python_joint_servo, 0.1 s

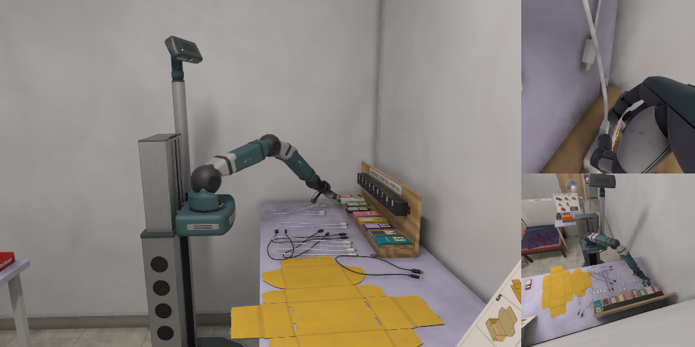R joints -43 67 64 -12 -70, 673 530 47, 82 -1 -57, -2 100 -5, 2, tips 18 34 106, 20 58 108, 7 45 62. Torso joints 590. Base. Camera 285 -1302 580, -2 98 -20, 100 1 -3
arm.servo_j([-0.745, 1.172, 1.119, -0.215, -1.215])
arm.gripper.move(0.002)
arm.move_thumb(0.018, 0.034, 0.106)
arm.move_index(0.020, 0.058, 0.108)
arm.move_middle(0.007, 0.045, 0.062)
torso.move(0.590)
base.move(0.000, 0.000, 0.000)

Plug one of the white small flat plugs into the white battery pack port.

arm.servo_j([-0.745, 1.171, 1.120, -0.215, -1.215])
arm.gripper.move(0.000)
arm.move_thumb(0.019, 0.042, 0.101)
arm.move_index(0.021, 0.049, 0.103)
